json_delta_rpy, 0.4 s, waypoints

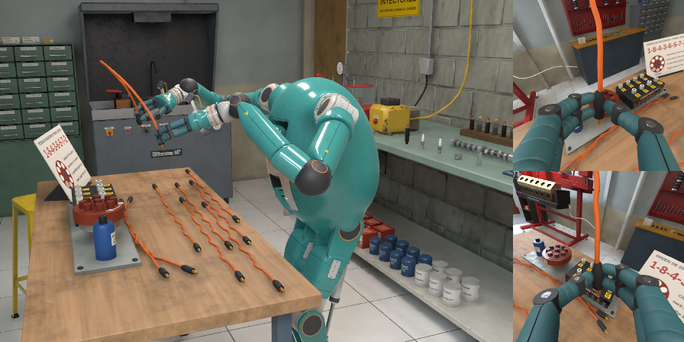R 545 -240 319, 85 38 -36, 48 -85 22, 10, tips 0 -15 145, 12 13 146, -12 12 146. L 545 167 319, 85 -39 -37, -48 -86 -19, 10, tips 0 15 145, 12 -13 146, -12 -12 146. Base. Camera 814 1664 595, -33 -91 -25, -94 35 -1

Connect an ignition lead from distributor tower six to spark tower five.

{"right": {"position": {"x": 21.2, "y": 46.1, "z": 6.6}, "rotation": {"roll": 11.5, "pitch": -2.8, "yaw": -9.0}, "grip": 0.01, "thumb": {"thumb_x": 0.0, "thumb_y": 18.3, "thumb_z": -9.0}, "index": {"index_x": 0.0, "index_y": -15.2, "index_z": -7.0}, "middle": {"middle_x": 0.0, "middle_y": -14.0, "middle_z": -6.0}}, "left": {"position": {"x": 21.1, "y": -90.3, "z": 6.0}, "rotation": {"roll": -11.5, "pitch": -3.2, "yaw": 8.1}, "grip": 0.00, "thumb": {"thumb_x": 0.0, "thumb_y": -18.5, "thumb_z": -9.1}, "index": {"index_x": 0.0, "index_y": 16.0, "index_z": -7.0}, "middle": {"middle_x": 0.0, "middle_y": 15.0, "middle_z": -6.8}}, "base": {"forward": 0.6, "left": 0.2, "turn_left": 0.0}}
